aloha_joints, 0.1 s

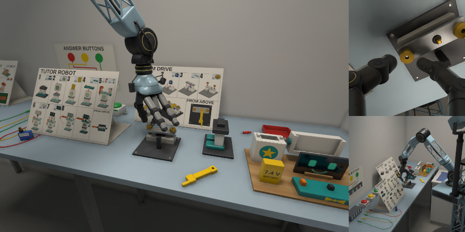R joints -25 37 -25 108 20 40 91, 685 48 98, -1 -5 -100, -21 -98 5, 29, tips 0 -27 176, 30 121 161, 0 25 178, -30 124 157. Torso joints 491. Base. Camera 248 -341 369, 78 48 -41, 53 -85 0
[-0.439, 0.651, -0.444, 1.892, 0.346, 0.692, 1.589, 0.19, 0.000, -0.027, 0.176, 0.030, 0.121, 0.161, 0.000, 0.025, 0.178, -0.030, 0.124, 0.157, 0.491, 0.000, 0.000, 0.000]

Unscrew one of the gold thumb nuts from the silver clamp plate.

[-0.511, 0.684, -0.550, 1.881, 0.455, 0.742, 1.935, 0.19, 0.000, -0.027, 0.176, 0.030, 0.124, 0.157, 0.000, 0.025, 0.178, -0.030, 0.124, 0.158, 0.491, 0.000, 0.000, 0.000]
